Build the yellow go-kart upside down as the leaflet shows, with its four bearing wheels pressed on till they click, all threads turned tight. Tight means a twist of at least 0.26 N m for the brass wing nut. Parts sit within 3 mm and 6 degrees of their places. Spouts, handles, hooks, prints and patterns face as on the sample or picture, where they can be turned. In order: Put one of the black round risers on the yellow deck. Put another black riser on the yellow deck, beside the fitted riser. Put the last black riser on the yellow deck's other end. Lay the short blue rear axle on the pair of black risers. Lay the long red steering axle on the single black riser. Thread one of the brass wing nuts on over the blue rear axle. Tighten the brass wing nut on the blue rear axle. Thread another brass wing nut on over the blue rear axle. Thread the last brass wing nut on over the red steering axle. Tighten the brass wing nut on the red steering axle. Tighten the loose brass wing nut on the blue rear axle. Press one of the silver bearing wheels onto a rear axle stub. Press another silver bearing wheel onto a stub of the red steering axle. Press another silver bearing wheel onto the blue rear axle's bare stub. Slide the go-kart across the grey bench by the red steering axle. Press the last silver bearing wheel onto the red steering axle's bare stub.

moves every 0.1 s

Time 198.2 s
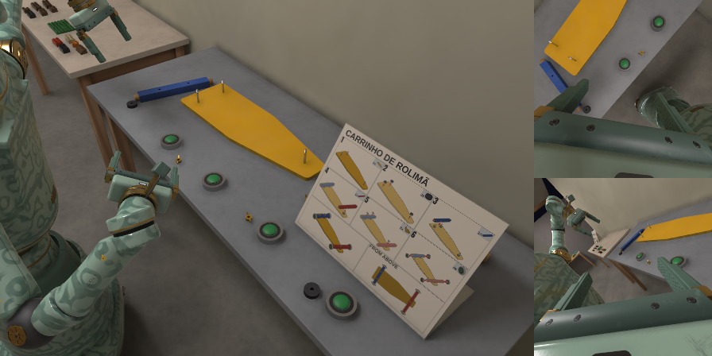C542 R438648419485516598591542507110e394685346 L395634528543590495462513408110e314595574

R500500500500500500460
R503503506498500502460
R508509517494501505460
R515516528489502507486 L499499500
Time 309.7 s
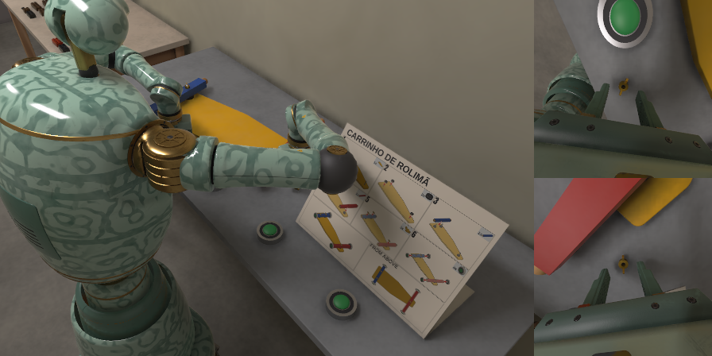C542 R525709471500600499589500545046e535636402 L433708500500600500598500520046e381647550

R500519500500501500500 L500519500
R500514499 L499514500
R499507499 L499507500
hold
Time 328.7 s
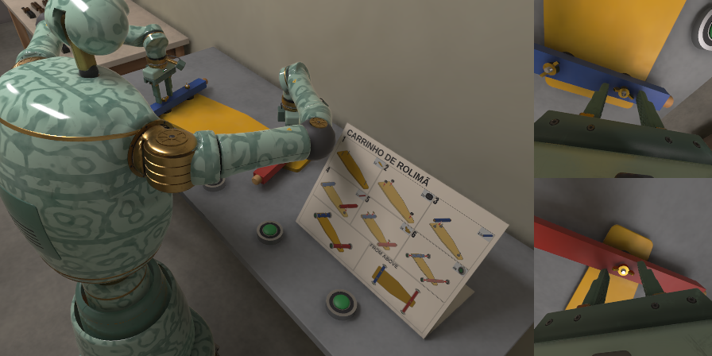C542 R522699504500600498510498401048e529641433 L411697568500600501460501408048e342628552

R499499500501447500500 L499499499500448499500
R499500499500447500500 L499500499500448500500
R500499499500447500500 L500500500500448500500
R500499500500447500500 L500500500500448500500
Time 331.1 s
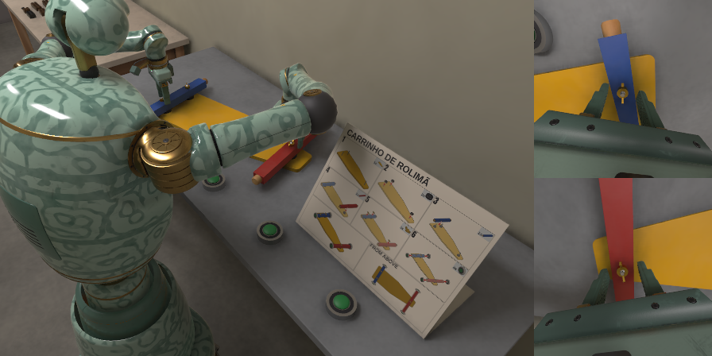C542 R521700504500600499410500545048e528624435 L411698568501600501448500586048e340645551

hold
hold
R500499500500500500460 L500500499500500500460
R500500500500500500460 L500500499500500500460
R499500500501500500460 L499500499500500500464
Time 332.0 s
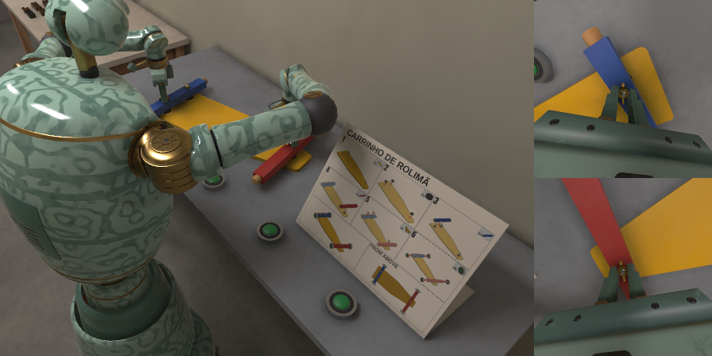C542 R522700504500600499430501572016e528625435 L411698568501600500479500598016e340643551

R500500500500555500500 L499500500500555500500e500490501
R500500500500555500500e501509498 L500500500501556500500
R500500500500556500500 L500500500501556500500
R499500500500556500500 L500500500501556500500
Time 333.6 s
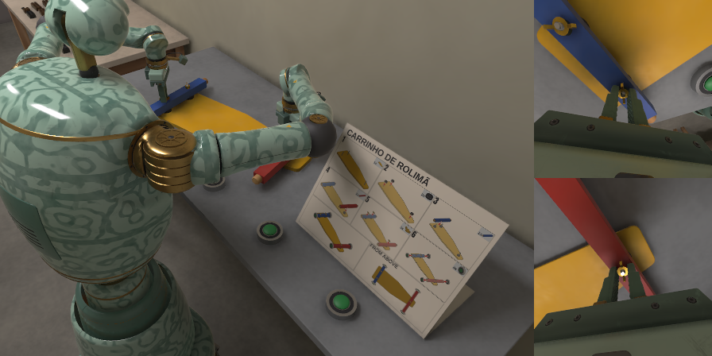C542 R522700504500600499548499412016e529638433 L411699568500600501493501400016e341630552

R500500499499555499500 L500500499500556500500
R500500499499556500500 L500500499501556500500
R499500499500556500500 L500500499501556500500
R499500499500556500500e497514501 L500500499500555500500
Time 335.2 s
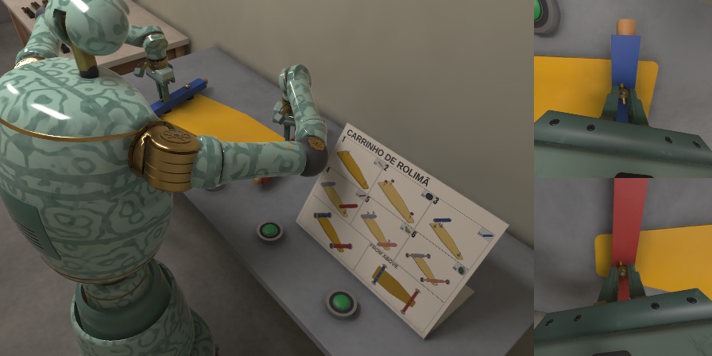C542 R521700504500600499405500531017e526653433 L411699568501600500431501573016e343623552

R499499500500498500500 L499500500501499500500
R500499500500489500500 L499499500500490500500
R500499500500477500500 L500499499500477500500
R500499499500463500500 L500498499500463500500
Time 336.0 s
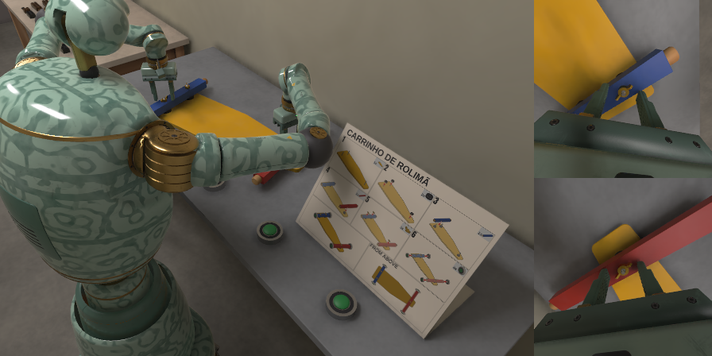C542 R521699504500600498424499435047e528646433 L411698568501600501402501482048e342625552

R499499500500448501500 L499499499500448499500
R499499500501447500500 L499500499499448500500
R500499500501447500500 L500500499499448500500
R500499499500447500500 L500499500500448500500
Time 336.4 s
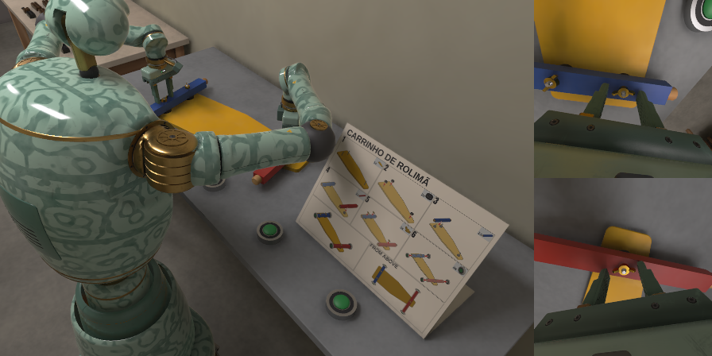C542 R521699504500600499482499402047e529642433 L411698568501600500435501424048e341628552

R500499499500447500500 L500499500500448500500e500501500
R500499500500447500500 L500499500500448500500
R500500500500448500500 L500499499500448500500
R499500499500448501500 L499500499500448500500
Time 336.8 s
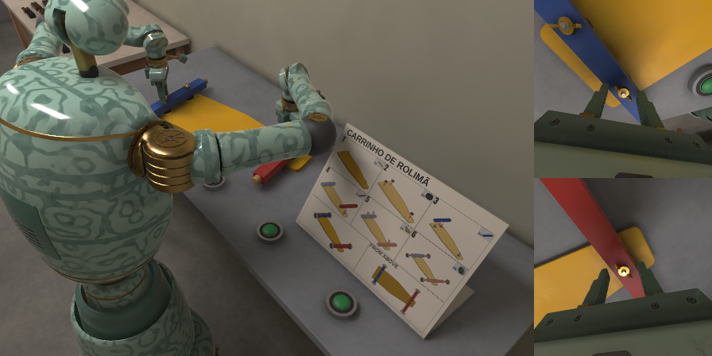C542 R522699504500600499565499424047e529637433 L411698568501600501517500401048e341630552

R499499499500447501500 L499500500500448500500
R500499499500447500500 L500500500500448500500
R500499500501447500500 L500500499500448500500
R500499500500447500500 L500500499500447500500
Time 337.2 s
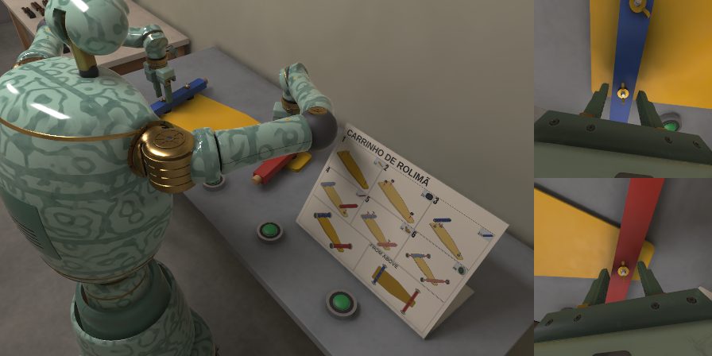C542 R522699504500600499600500493047e529634433 L411698568500600501581500442048e341633552

R500499500500447500500 L500499499500448500500
R499500500500447500500 L499499500500448500500
R500499500500447501500 L499500500500448500500
R500499499500448501500 L500500500500448500500
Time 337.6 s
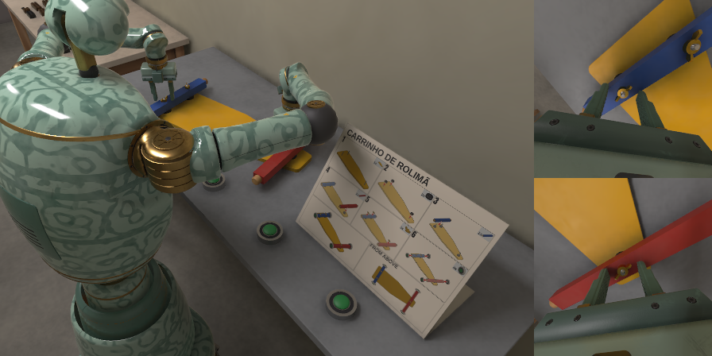C542 R522699504500600499575501566047e529630434 L411698568501600501599499516048e340636552

R500499499500448500500 L500499499500448500500
R499500499500447500500 L500499499500448500500e500503500
R499499500500447500500 L500500500500448500500
R500499500500447501500 L500500500500448500500
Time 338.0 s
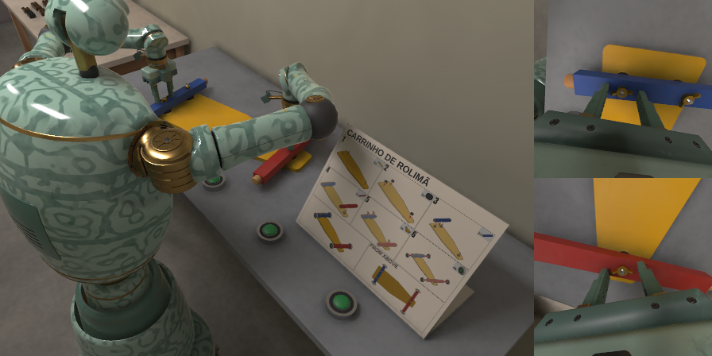C542 R521699504500600499506501600047e529628435 L411698568500600501559499581048e340638551

R500500500500447501500 L499500499500448500500
R500500499500447500500 L500500499500448500500
R500501499501447500500 L500501499500448500500
R500502500500447500500 L500502499500448499500
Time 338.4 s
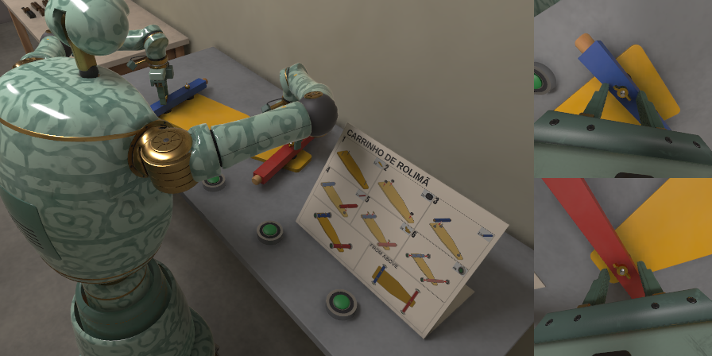C542 R522700504500600499433500574047e528625435 L411698568500600501485499599048e340642551

R500502500500451500500 L500502500500451499500
R499500500500469500500 L499501500499469500500
L499500499499489500500
hold
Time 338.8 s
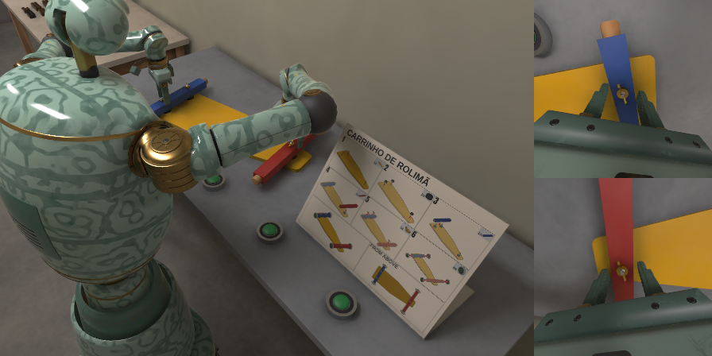C542 R521700504500600499410500544047e528624435 L411699568501600500450500586048e340644551

hold
R500500499500500500460 L500500500500500500460
R500500499500500500460 L500500500500500500460
R500500499500500500467 L500500499500500500460
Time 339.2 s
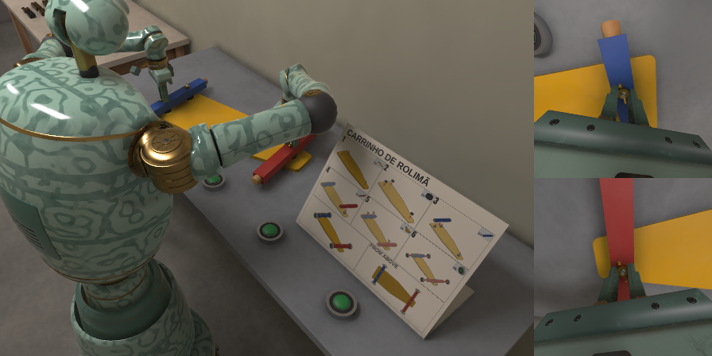C542 R522700504500600499410500544016e528624435 L411699568501600500450500586016e340644551

R500500500500504500500 L500499500501504500483
R500500500500523500500 L500500499501523500500
R500500500500544500500 L500500500501544500500
R499500499500554500500 L500500500500554500500
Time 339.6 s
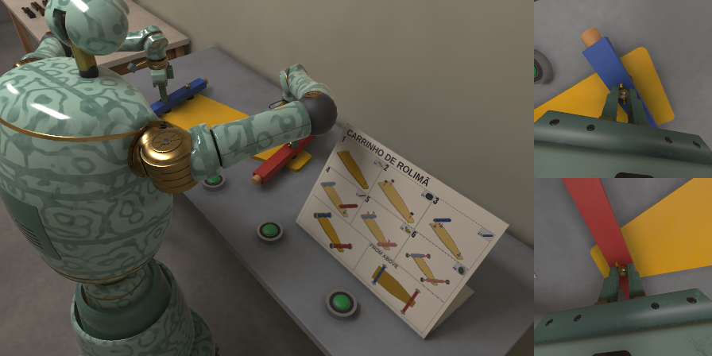C542 R522700504500600499437501578016e528625435 L411699568501600500490500600016e340643551

R499500500500556500500 L499500500501556500500e502487502
R499500500500557500500e501509499 L499500499501557500500
R499500500500554500500 L500500499500555500500
R500499500500479500500 L500500500500479500500
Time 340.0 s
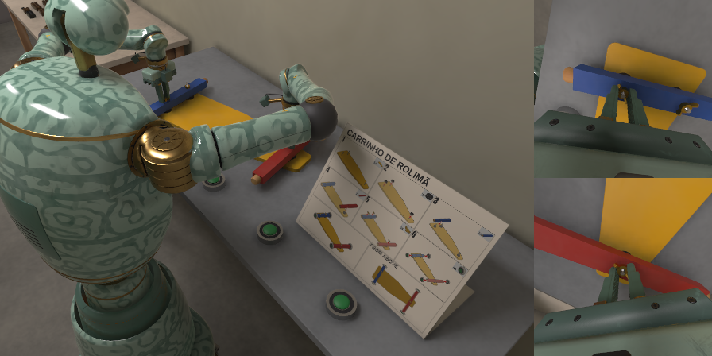C542 R521700504500600498499502600016e529628435 L411699568501600500555499584016e340639551

hold
hold
hold
hold
R500500500500501500500
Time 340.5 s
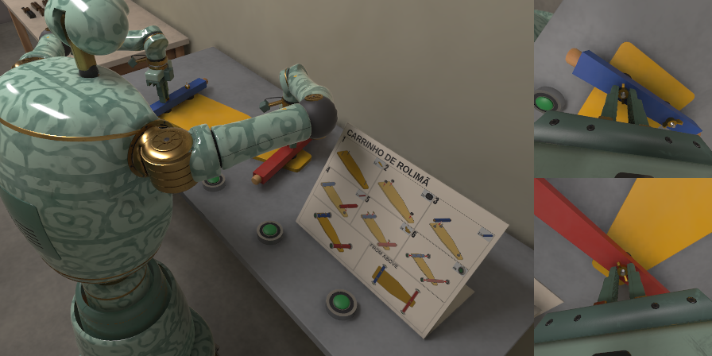C542 R522700504500600499466501594016e528627435 L411699568501600501524499597016e340640551

R500500500500503500500
R500500500500505500500
R500500500500505500500
R499500500500504500500
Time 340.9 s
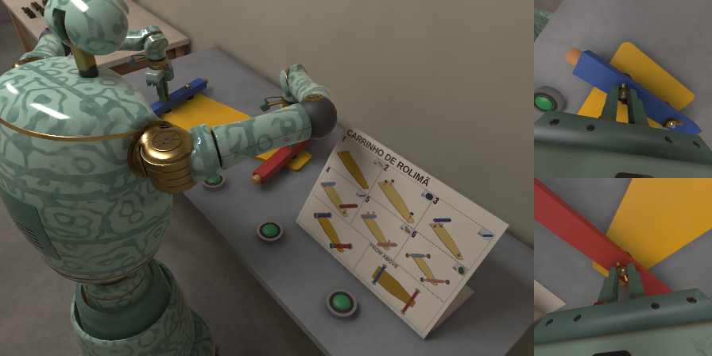C542 R522700504500600499471501596016e528627435 L411699568501600501524499597016e340640551

hold
hold
R499500500500523500500 L500500500500522500500
R499500500500544500500 L500500499500543500500
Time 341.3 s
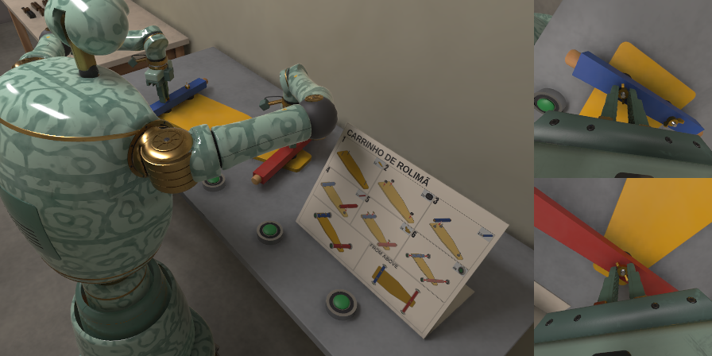C542 R522700504500600499485501599016e528627435 L411699568501600501535499594016e340640551

R500500500500545500500 L500500499500544500500
R500500500501536500500 L500499498500536500500
R500499500500486500500 L500500500500486500500
hold
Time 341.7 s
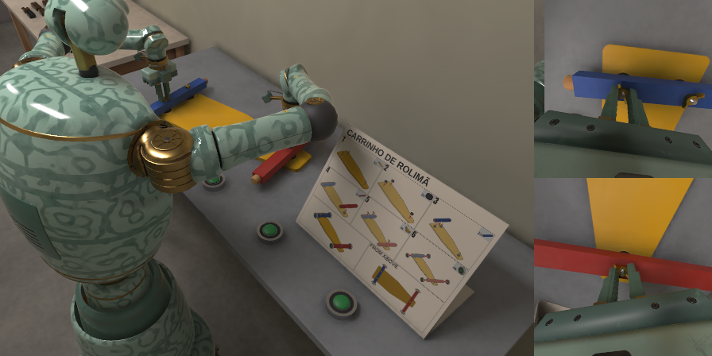C542 R521700504500600498513502599016e529628435 L411699568501600500560499580016e340639551

hold
hold
hold
R499500499500501500500
R499500499501503500500
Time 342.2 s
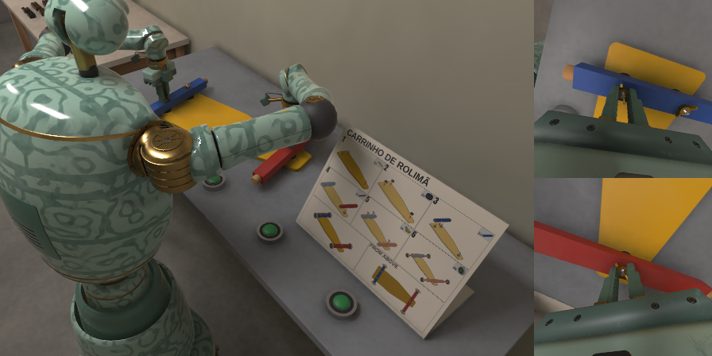C542 R521700504500600499505501600015e528628435 L411699568501600500552499585016e340639551

R500500499501506500500
R500500499500506500500
hold
R500500499500503500500
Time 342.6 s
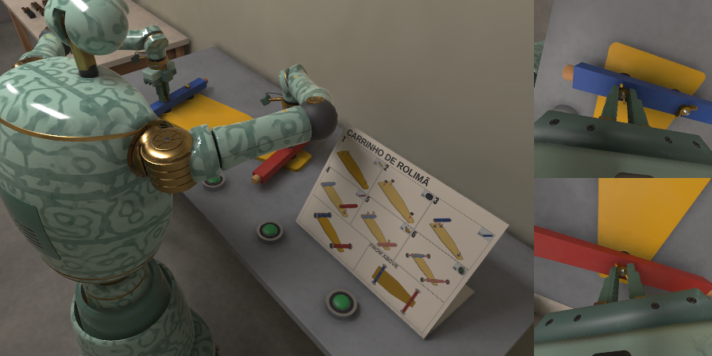C542 R521700504500600499509501600015e529628434 L411699568501600500552499585016e340639551

hold
hold
L499500499501522500500
L499500498501544500500
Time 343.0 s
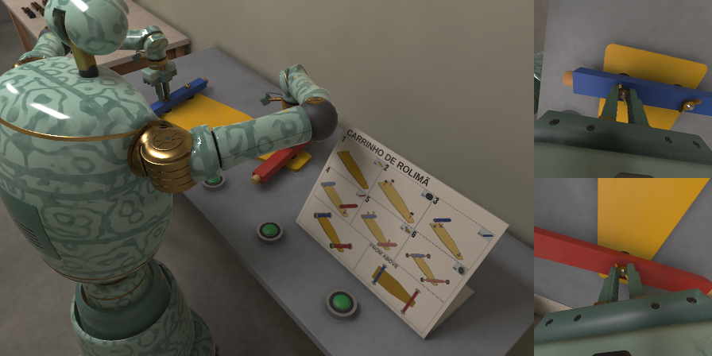C542 R521700504500600499510501599015e529628434 L411699568501600501568499573017e340639551

L500500497500546500500
R500499500500500500500 L500499500500490500500
hold
hold
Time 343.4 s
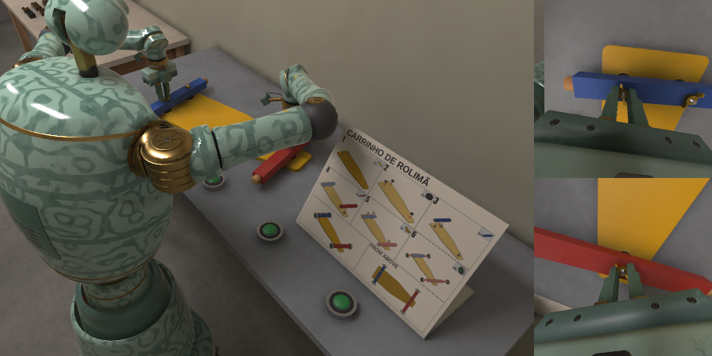C542 R521700504500600499510501599015e529628434 L411699568501600501568499573016e340639551

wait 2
L500499499500501500500
L500500498500504500500
L500500498500506500500
L500500498500506500500
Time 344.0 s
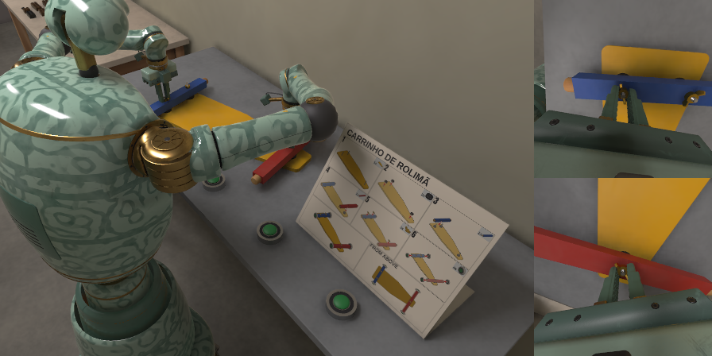C542 R521700504500600499510501599015e529628434 L411699568501600501571499570016e340639551

hold
L500500498500503500500
hold
hold
R500499499500500500530 L500500498500502500530
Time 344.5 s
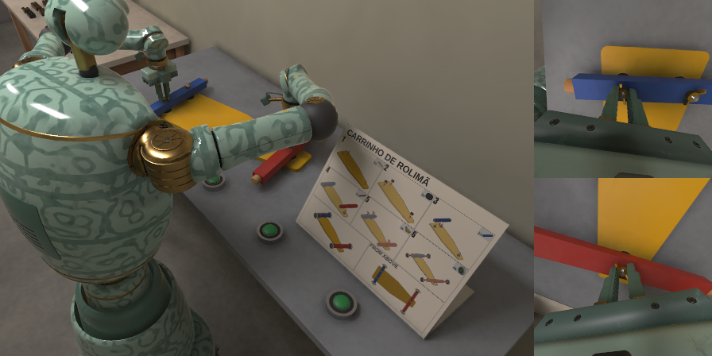C542 R521700504500600499510501600015e529628434 L411699568501600501572499569016e340639551

hold
hold
R499500500
hold
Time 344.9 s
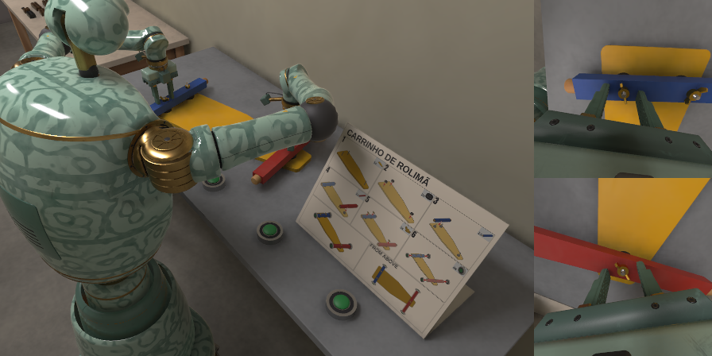C542 R521700504500600499510501600045e529628434 L411699568501600501573499568046e340639551

L499499500
hold
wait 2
R500490499 L501488497499502499540
R500481499 L504478493499507498540
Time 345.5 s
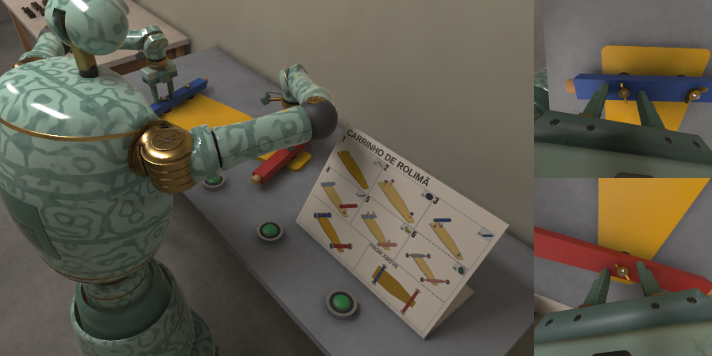C542 R521699504500600499510501599045e529627434 L411697567501600501574499567064e340638551

R500478499 L511480479497520494533
R499483500 L519489464495533490500
R499490500 L525495455494542486500
R500496500 L528498450495546483500
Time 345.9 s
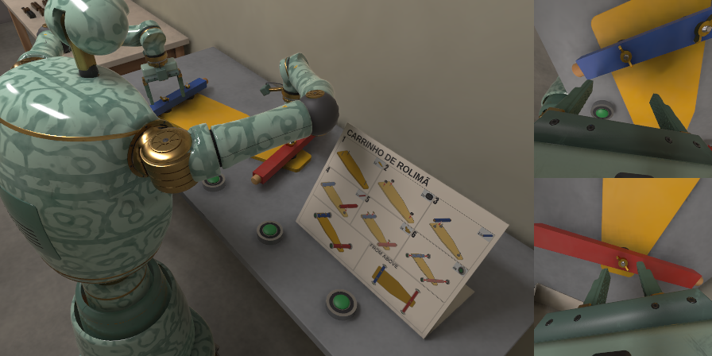C542 R521692504500600499510501600045e529624434 L419692554513599492595490530097e340638551

L529498447497548480500
L529498447499547478500e506510500
L529498447502546476500e508511500
L529499447504545474500e510514500
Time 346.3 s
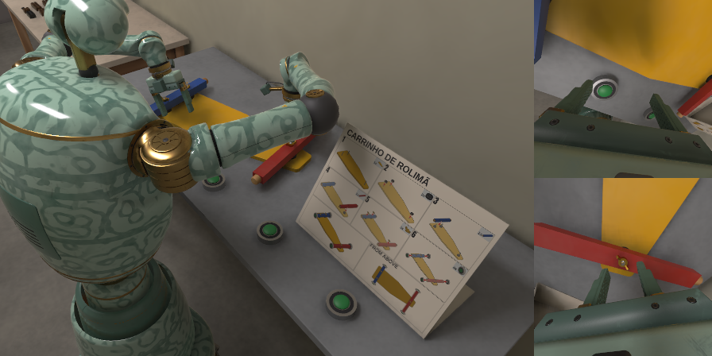C542 R521691504500600499510501600045e529623434 L431691532531592476585462463097e342642551

L529498447506544472500e512516500
L529497447507542471500e514516500
L529497447509540469500
L528497448512539467500
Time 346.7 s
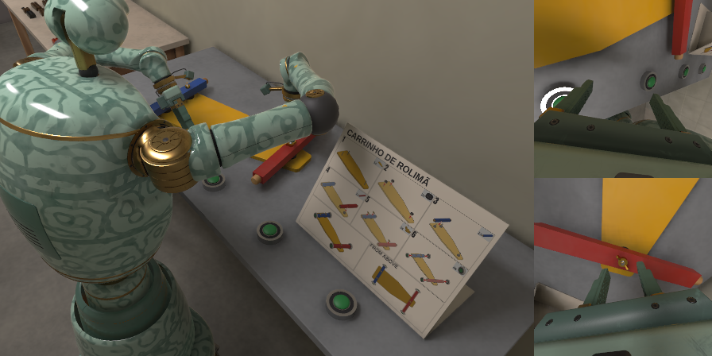C542 R521691504500600499510501600045e529623434 L444690510547579461526445420097e349649551

L528497448514537465500
L528496448515534464500
L527496450515531464500
L525496453515527465500
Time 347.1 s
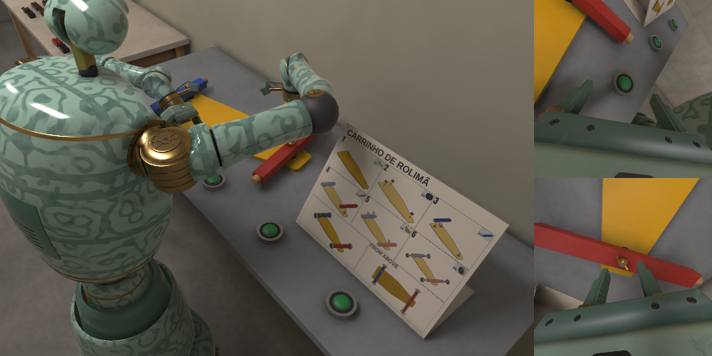C542 R521692504500600499510501600045e529623434 L456689488560562449458470414097e359658550

L520497463513521471500e522515495
L513498474510514479500e517509496
L507499486505507489500
hold
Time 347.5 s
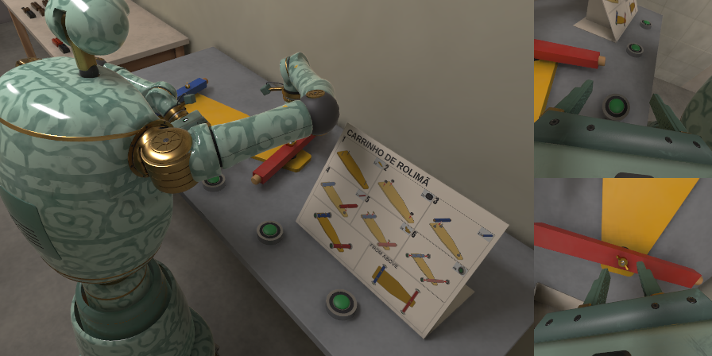C542 R522692504500600499510501600045e529623434 L462688477565550443434500424097e366662548

hold
hold
hold
hold
L502512498
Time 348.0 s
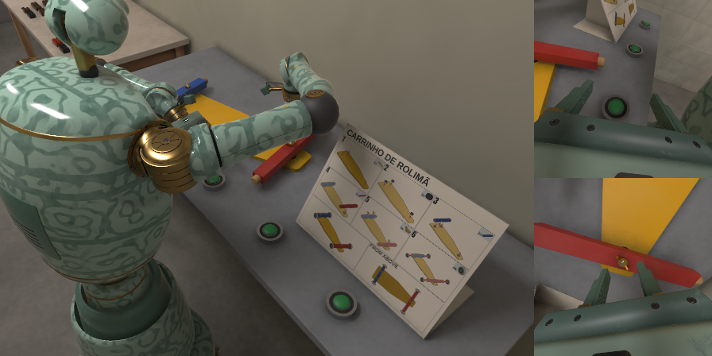C542 R521692504500600499510501600045e529624434 L463689477565550443434500425097e366663548

L504525495
L505533494
L505534495
L504531496
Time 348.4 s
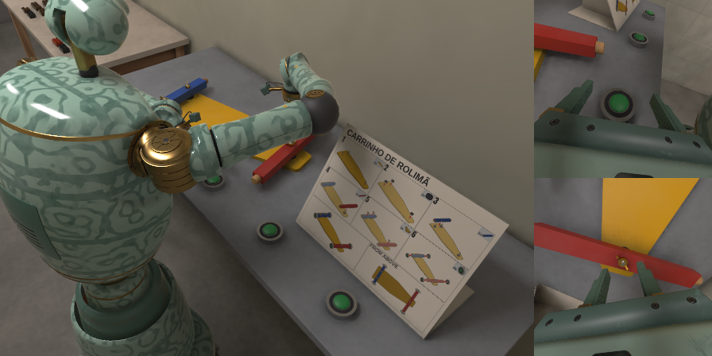C542 R521692504500600499510501600045e529624434 L465703474565550443434499425097e367670544

L502525498
L500519499
L499514500e500503498
L499508500
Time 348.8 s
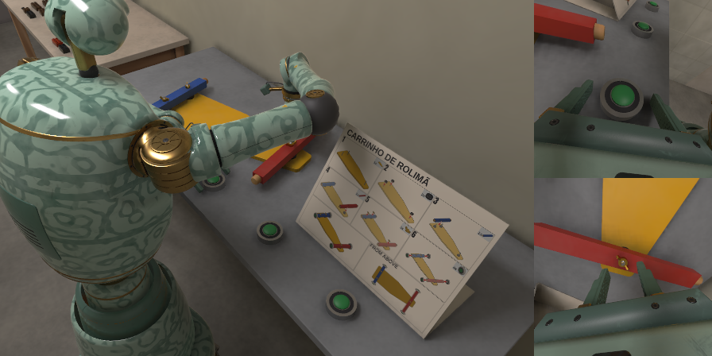C542 R521692504500600499510501600045e529624434 L465711474565550443434499425097e368673542

hold
hold
hold
L500499500500500499460
L500499500500500499460
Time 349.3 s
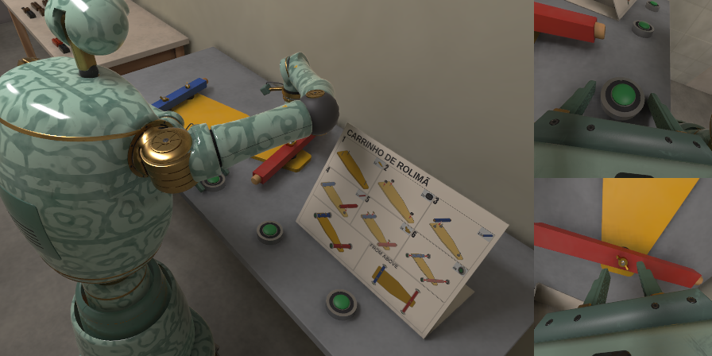C542 R521692504500600499510501600045e529624434 L465711474565550443434500425073e368673542

L499500499500500500460
L500499499501500500490
L500499499501500500490
L500500500500500500490
